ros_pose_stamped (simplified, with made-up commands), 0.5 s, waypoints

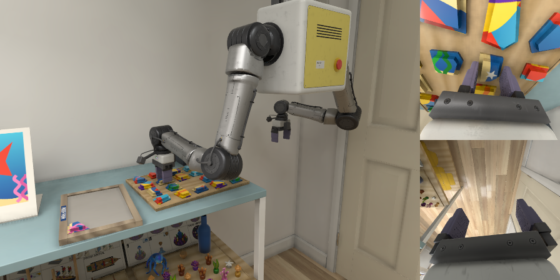R 338 -356 940, 0 0 -100, 0 -100 0, 94. L 369 366 892, 0 1 -100, 100 -6 0, 43. Base. Camera -565 893 1287, 75 -62 -23, -64 -77 -2
right_pose: {position: {x: 0.3380, y: -0.3558, z: 0.9400}, orientation: {x: -1.000, y: 0.000, z: 0.000, w: 0.000}}
right_gripper: {position: 0.0940}
left_pose: {position: {x: 0.3689, y: 0.3661, z: 0.8916}, orientation: {x: -0.729, y: -0.684, z: -0.002, w: 0.003}}
left_gripper: {position: 0.0434}
base: {forward: 0.0000, left: 0.0000, turn_left: 0.000}

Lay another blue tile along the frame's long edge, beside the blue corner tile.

right_pose: {position: {x: 0.3382, y: -0.3558, z: 0.9401}, orientation: {x: -1.000, y: 0.000, z: 0.000, w: 0.000}}
left_pose: {position: {x: 0.3690, y: 0.3653, z: 0.8870}, orientation: {x: -0.729, y: -0.684, z: -0.002, w: 0.002}}
left_gripper: {position: 0.0264}
